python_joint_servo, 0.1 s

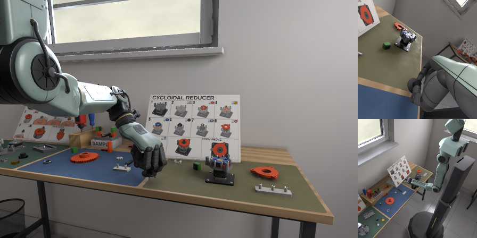R joints -18 -10 95 -34 -100 112, 377 -31 818, 0 0 -100, -10 -100 0, 5, tips 23 38 128, 24 72 130, 8 53 82, -13 48 73. Torso joints 808. Base. Camera -147 -390 1096, 89 42 -17, 43 -90 -1
arm.servo_j([-0.312, -0.169, 1.651, -0.594, -1.743, 1.955])
arm.gripper.move(0.005)
arm.move_thumb(0.023, 0.038, 0.128)
arm.move_index(0.024, 0.072, 0.130)
arm.move_middle(0.008, 0.053, 0.082)
arm.move_ring(-0.013, 0.048, 0.073)
torso.move(0.808)
base.move(0.000, 0.000, 0.000)

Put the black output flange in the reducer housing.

arm.servo_j([-0.299, -0.177, 1.740, -0.606, -1.804, 1.896])
arm.gripper.move(0.000)
arm.move_thumb(0.023, 0.045, 0.126)
arm.move_index(0.025, 0.065, 0.128)
arm.move_middle(0.008, 0.053, 0.078)
arm.move_ring(-0.013, 0.049, 0.071)
